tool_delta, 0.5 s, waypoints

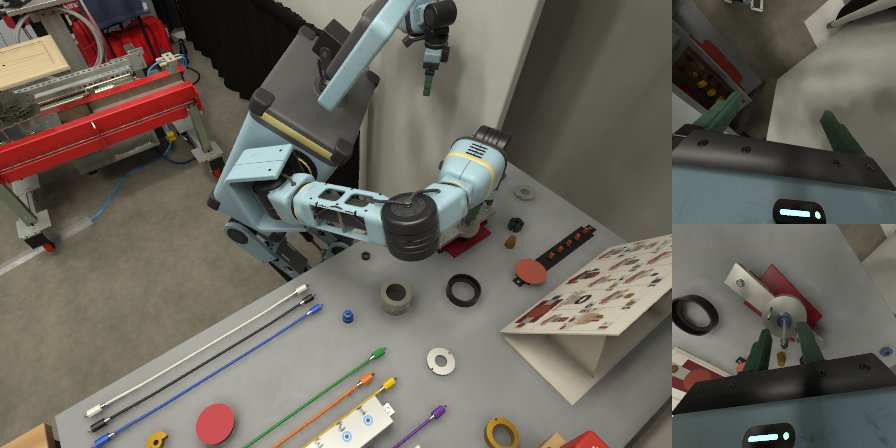R 316 775 687, 0 100 0, 1 0 100, 36. L 275 705 1178, 0 100 0, 27 0 96, 110. Base. Camera 884, -3 77 64, 100 4 0

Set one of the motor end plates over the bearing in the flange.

R524428452500500500542 L500500500 B500500500
